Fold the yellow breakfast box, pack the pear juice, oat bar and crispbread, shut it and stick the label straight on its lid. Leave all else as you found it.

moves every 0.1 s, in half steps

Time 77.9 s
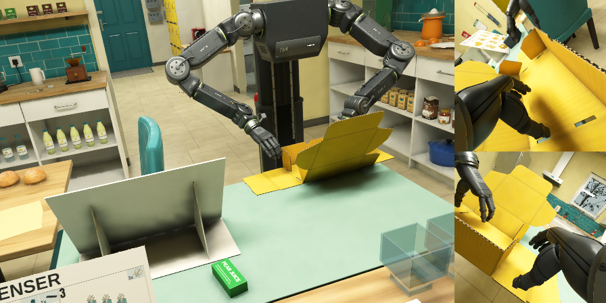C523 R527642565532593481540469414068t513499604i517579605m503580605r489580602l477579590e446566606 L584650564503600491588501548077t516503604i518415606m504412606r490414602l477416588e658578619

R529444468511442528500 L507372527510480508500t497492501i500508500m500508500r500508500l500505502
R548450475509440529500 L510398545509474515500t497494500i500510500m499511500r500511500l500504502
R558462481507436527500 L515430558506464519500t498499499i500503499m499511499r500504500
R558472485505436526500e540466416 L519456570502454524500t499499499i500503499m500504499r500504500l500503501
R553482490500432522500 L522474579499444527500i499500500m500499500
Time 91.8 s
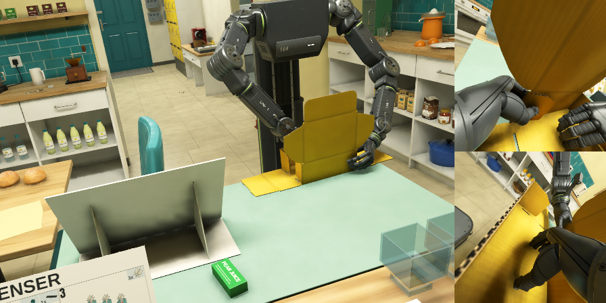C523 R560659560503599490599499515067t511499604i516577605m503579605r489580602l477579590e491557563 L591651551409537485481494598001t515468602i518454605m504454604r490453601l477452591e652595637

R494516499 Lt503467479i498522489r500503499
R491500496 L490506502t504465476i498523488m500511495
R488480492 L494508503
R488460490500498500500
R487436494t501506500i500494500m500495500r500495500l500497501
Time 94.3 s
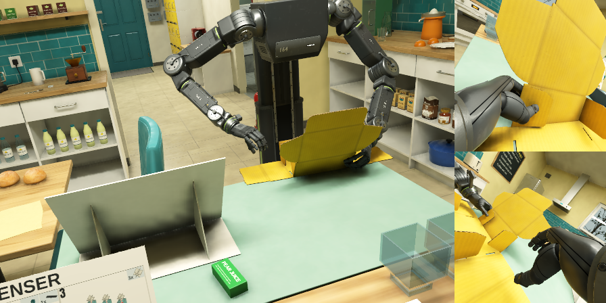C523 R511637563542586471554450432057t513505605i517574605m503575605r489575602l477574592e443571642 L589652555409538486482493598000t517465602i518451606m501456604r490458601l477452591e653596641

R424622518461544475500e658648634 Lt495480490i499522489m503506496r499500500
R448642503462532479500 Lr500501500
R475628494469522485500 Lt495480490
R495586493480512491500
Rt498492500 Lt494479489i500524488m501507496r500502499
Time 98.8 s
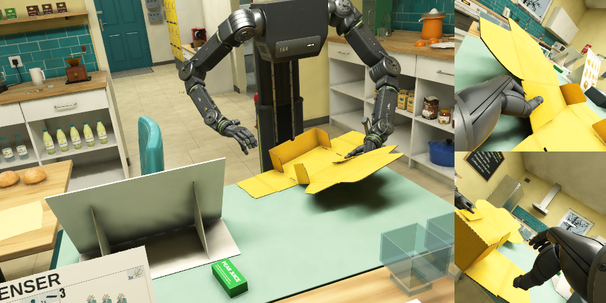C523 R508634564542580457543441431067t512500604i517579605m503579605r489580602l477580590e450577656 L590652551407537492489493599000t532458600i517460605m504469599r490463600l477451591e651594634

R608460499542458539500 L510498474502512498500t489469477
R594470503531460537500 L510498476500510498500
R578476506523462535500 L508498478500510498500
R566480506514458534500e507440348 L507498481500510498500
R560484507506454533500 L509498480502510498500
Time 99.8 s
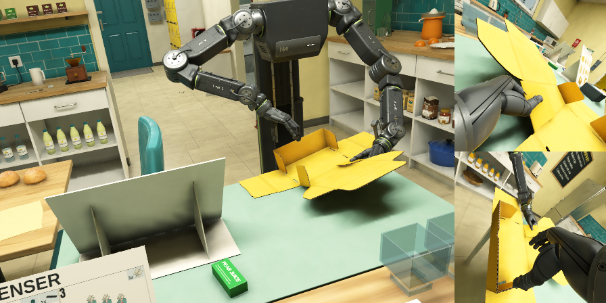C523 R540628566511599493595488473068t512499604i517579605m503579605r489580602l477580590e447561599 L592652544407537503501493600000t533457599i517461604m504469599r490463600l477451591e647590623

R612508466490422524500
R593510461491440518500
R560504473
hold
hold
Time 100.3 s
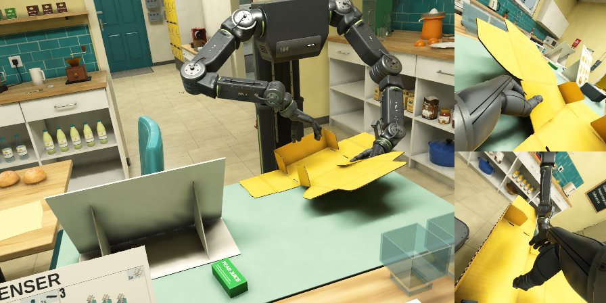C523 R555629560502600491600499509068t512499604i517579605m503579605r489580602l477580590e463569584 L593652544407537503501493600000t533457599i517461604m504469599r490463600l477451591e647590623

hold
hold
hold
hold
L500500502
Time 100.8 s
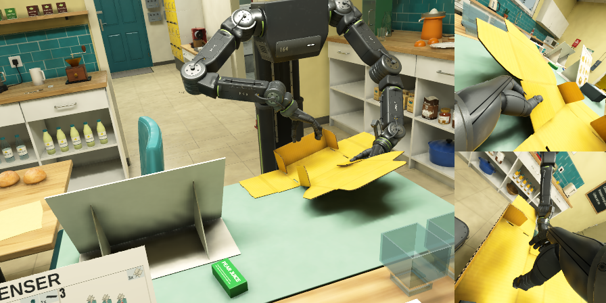C523 R555629560502599490600498510068t512499604i517579605m503579605r489580602l477580590e463570584 L593652544407537503501493600000t533456599i517461604m504469599r490463600l477451591e647590623

R501500504 L499500504
hold
hold
hold
R500498502 L500500500502508498500
L500498498502516498500
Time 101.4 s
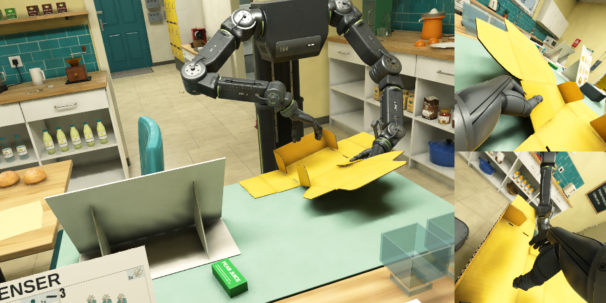C523 R555629561502599490600498510068t512499604i517579605m503579605r489580602l477580590e463570584 L593652545407537504501493600000t533456599i517461604m504469599r490463600l477451591e647590623

L501498496500522498500
L501498496500522498500
L502498498500518498500
hold
hold
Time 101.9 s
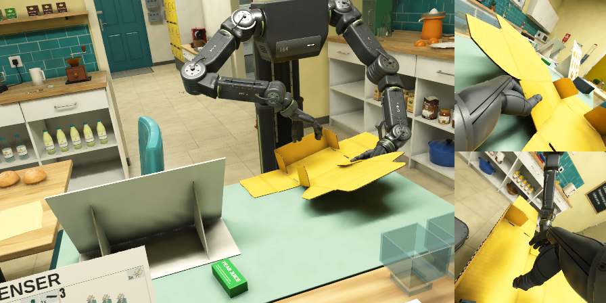C523 R555629560503599490600498510068t512499604i517579605m503579605r489580602l477580590e463570584 L593652544408537515514493599000t533454598i517461604m504469599r490463600l477451591e642588617

hold
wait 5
L499498504
hold
hold
hold
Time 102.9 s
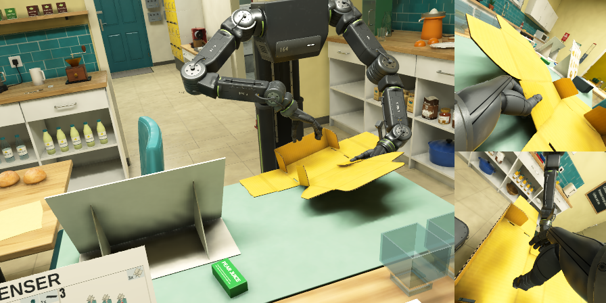C523 R555629561503599490600498510068t512499604i517579605m503579605r489580602l477580590e463570584 L593652544408537516514493599000t533454598i517461604m504469599r490463600l477451591e642588617

hold
R500528490498494500500 L501498504t491476483i499519489m500498501r500498500l500499500
R498558480498488500500 Lt489492496i500503497m499486505r499489502l500494501
R500584478498486500500 L503498506t483519506i501482502m499473506r499480503l500489501
R501594482498488500500 L503498506t481531507i501475502m499472505r499477502l499489501
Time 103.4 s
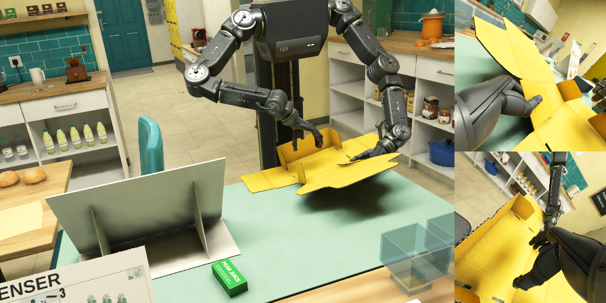C523 R555636558503599490599499514068t512499604i517579605m503579605r489580602l477580590e466572584 L593652544408537516514493599000t533456598i517458604m504457603r489453602l477446592e642588617

R500598490 L503498508t478534506i501476501r500484501l500490500
R500596498 Lt483528500i501483498m500491500r501491500l500493500
R498576502 L501498508t490514498i501492498
R498554502 L501498508500498500500t498502499
R498536502 L502498510500492500500t503495501m500501500
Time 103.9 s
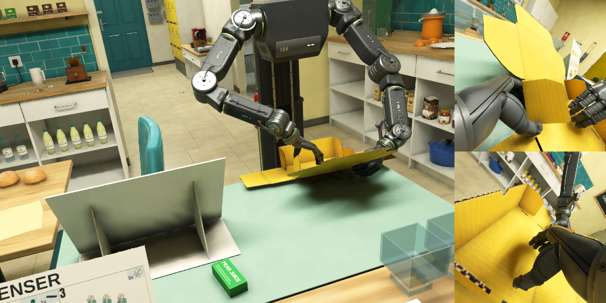C523 R555654557503599490598499517068t512499604i517579605m503579605r489580602l477580590e471579585 L593652545409537516514493599045t509492603i518431604m503437605r490436602l476435592e644588618

R500530502 L500496512498486500500t505475497i499512500m500506499
R500526502 L499496514498480502500t504480498i499511500m500505499r500504500l500504500
R500526502 L499498516498478502500t502487498i499511500m500505499r500507500l500506500
R500526502 L497498517496476503500t501494499i500510499m500506500r500509500l500509500
R500526502 L497496517496476503500t500495499i500510498m500506499r500508500l501507500
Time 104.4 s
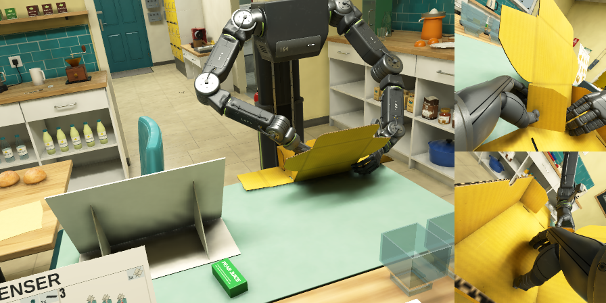C523 R555659557503599489598499517068t512499604i517579605m503580605r489580602l477580590e473581586 L593652547407537503501494600016t513473602i517442605m503445604r490444602l476442592e649590625

R500522502 L496496513496476503500t500493498i501509498m500506499r500506500l501506500
L496496511499476504500t499497500i501506499m500504500r500505500l500504500
Rt501501501i501501500 L496498509501474504500t499501501i501504500m500502501l500504500
L495498507501476504500t499504502i500503500r500503500
Rt502501501 L495500505500482502500r500503500l500503500
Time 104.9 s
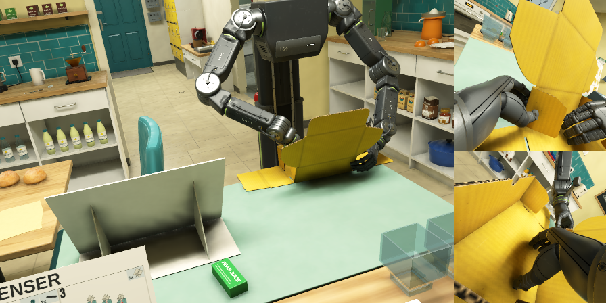C523 R556659557503599489598499517069t512498604i517578605m503580605r489580602l477580590e474582586 L592651549407535487484494599013t511473603i518445605m503449604r490450602l477449592e651594634

R496518501i501502500 Lt500504501i500502500
hold
Rt502502500i501503500 Lt501503501i500501500
Lm500500501
Li500501500
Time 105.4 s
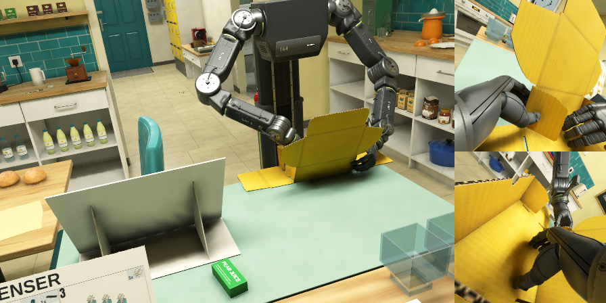C523 R556659557503599489598499517069t512498604i518579605m503580605r489580602l477580590e474582586 L592651549407535484481494598018t512477604i518444605m503449605r490452602l477450592e650595636

Ri501503500 L498498500
Li500501500
Rt502502501 L496498501500508500500i500501500
L494498501500514500500i500500499m500500499r500499500l500499500
Ri501503500 L491498504500520500500t500501500i500499500m500499500r500498500l500498500
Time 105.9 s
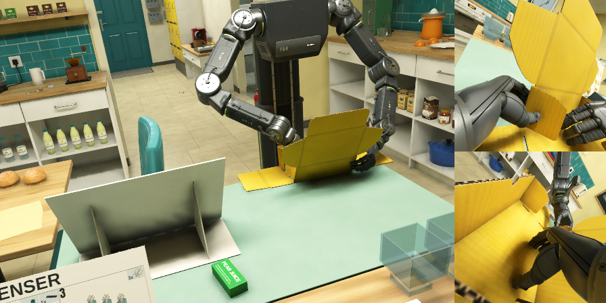C523 R556659557503599489598499517068t513498605i518579606m503580605r489580602l477580590e474582586 L592651549407535487484495599019t512477604i518443606m503448606r490452602l477450592e651595635

L485498505500520498500t500502500i500498500m500498500r500497500l500497500
Rt501503500i500504499 L481498507t500503500m500498500r500497500l500497500
L477498510499510496500t500503500
L468498514497506496500m500500499
L460498515493504495500t502490499i500506499m501503499r500501500l500501500
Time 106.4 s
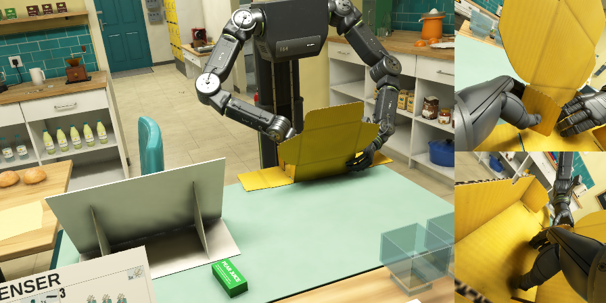C523 R556659557503599489598499517068t512499604i518579605m503580605r489580602l477580590e474582585 L588651551407536495493496600026t511481604i518439606m503444606r490447603l476446592e651593632

L465498510t504472491i500515496m501509497r500504498
Ri500504500 Lt506459479i499523492m501514495r500508497
L488500500t506464477i499522490m501515493r501510496
Rt502503501 L491500497t504472482i499519492m500514494r501509496
L491500497t504474483l500502500
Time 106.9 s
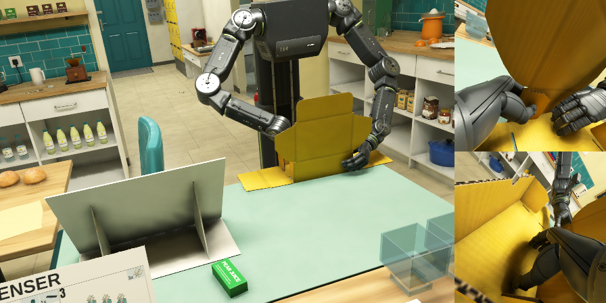C523 R556659557503599489598499517068t512499604i518579606m503580605r489580602l477580590e474582586 L585650551407537495494499600002t513463600i514448603m503449604r489451601l476448592e650594633

L493500497r501508497
Li504520492
Ri501505499 L493502497
hold
hold
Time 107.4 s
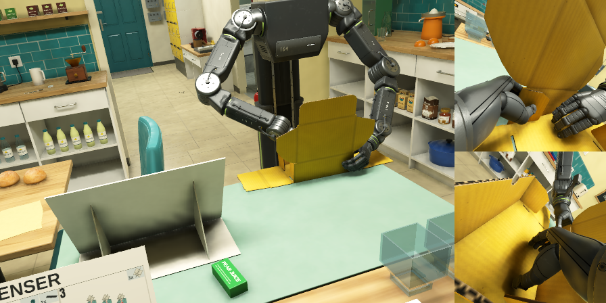C523 R556659557503599489598499517068t513499605i518579605m503580605r489580602l477580590e474582586 L586650550407537495494499600001t513462600i513448604m501450604r490452601l476450592e649594632

L492506501t503474483i504521491r501507497
L492508501
L492510503
Ri500505499 Lt502475484
hold
hold
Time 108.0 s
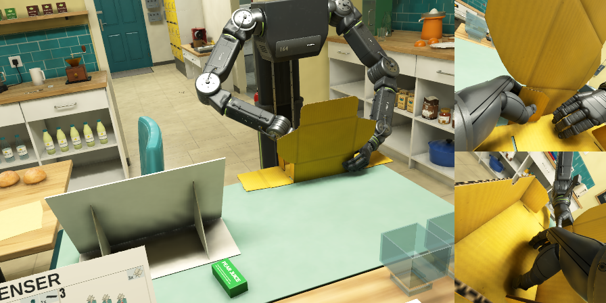C523 R556659557503599489598499517068t512499605i518579605m503580605r489580602l477580590e474582586 L586651550407537495494499600001t513462600i513448604m501450604r490453601l476450592e649594631

Rt502503501i500506499 L493506507497500496500
L494504509491500496500t501475485i504522490m503513494
L494504511487500496500
Rt502505501i500501500 L496502511487500496500
Rt501504501i500499501 L496502509489500498500t499475485
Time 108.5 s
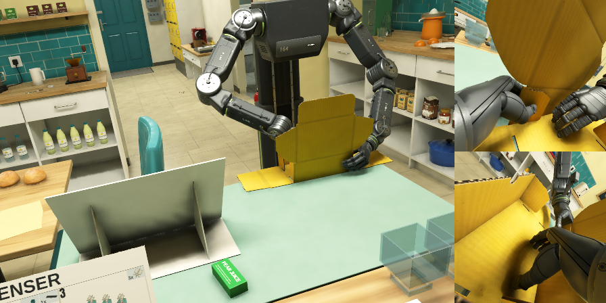C523 R556659557502599489599500517072t513497605i518584605m504579605r489580602l477580590e474582585 L586651551408538492494506600001t513463601i515448604m505450604r490453601l476450592e648596634

Rt500508501i500493502m500498501
Rt500514501i500490502m500497501
Rt501522500i500485501m500494500
Rt501528499i500483501m500493500
hold
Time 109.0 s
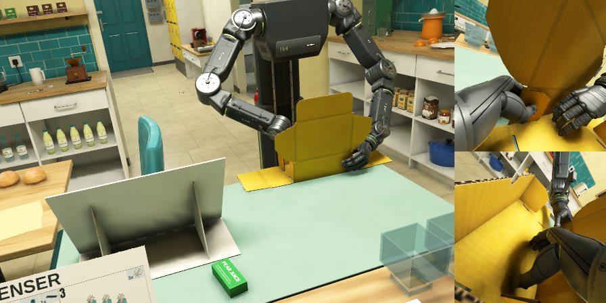C523 R556659556502599489599500517064t512500605i517581605m504574605r489580602l477580590e474582585 L586651551408538491494508599001t513463601i515448604m505450604r490453601l476450592e648596635

R496514503t501521500i500487501m500499500
R497498507t501513500i500492501m500503500
R497478509t501508500i500494500m500504500 Lt498475485i502521490m500514493r501507497
R498458511t501503500i500497500m500504500
R498442511t501496500i500502500
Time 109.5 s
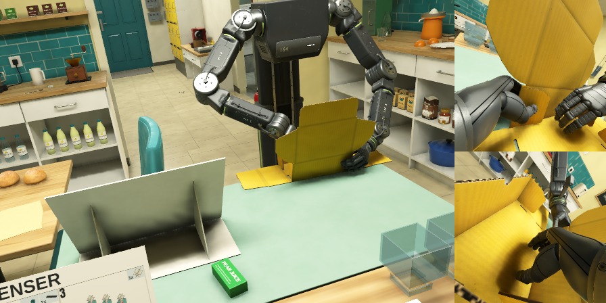C523 R555655557503599489598499517054t513509605i517574606m504577605r489580602l477580590e472581586 L585651551408538491494508600001t514464601i516448604m506451604r490456600l476450592e648597635

R498452511500500500500t500490500i501505500m500503501l499500500 L501500504
Rt500491499i501505499m500503500l499501500
hold
R500496502i500501500
Lt496475484m498513492r500503499
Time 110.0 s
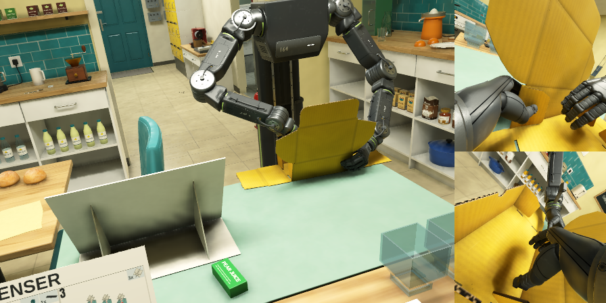C523 R555651558502599489599499517068t513499604i518580605m504580605r489580602l476581589e470578585 L585651551408538491494507600001t514464601i516448604m506451604r491456599l476450592e648596635

hold
L500498502
Lm500511494r500501500
hold
Li501523489r500499500
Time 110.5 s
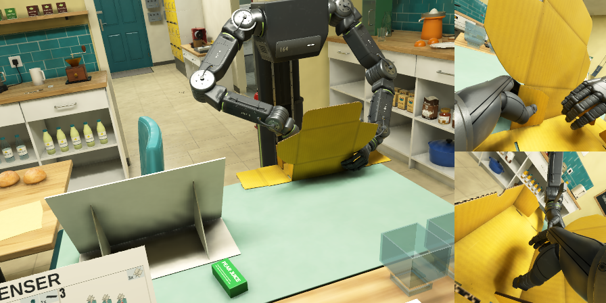C523 R555650558503599489599499517068t513499604i518579605m504580605r489580602l476581589e470578585 L585651551408539491494507600000t514463601i515447604m502452603r490457600l476450592e648596635

R500500502
hold
Li498522490
L500500502i498521490r500502500
hold
